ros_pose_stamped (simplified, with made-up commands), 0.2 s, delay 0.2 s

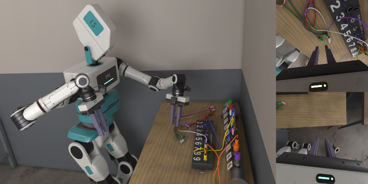R 335 -361 1049, 25 0 -97, 0 -100 0, 27. L 543 30 904, -6 -25 -97, 96 -27 2, 27. Base. Camera 1005 -1170 1659, -46 80 -39, 89 45 -11
right_pose: {position: {x: 0.3354, y: -0.3607, z: 1.0487}, orientation: {x: -0.992, y: 0.000, z: -0.124, w: 0.001}}
right_gripper: {position: 0.0266}
left_pose: {position: {x: 0.5427, y: 0.0299, z: 0.9041}, orientation: {x: 0.792, y: 0.596, z: -0.099, w: 0.085}}
left_gripper: {position: 0.0272}
base: {forward: 0.0000, left: 0.0000, turn_left: 0.000}

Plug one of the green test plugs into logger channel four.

right_pose: {position: {x: 0.3355, y: -0.3607, z: 1.0486}, orientation: {x: -0.992, y: 0.000, z: -0.124, w: 0.000}}
left_pose: {position: {x: 0.5345, y: 0.0357, z: 0.8643}, orientation: {x: 0.654, y: 0.701, z: -0.191, w: 0.210}}
base: {forward: 0.0001, left: 0.0001, turn_left: 0.000}
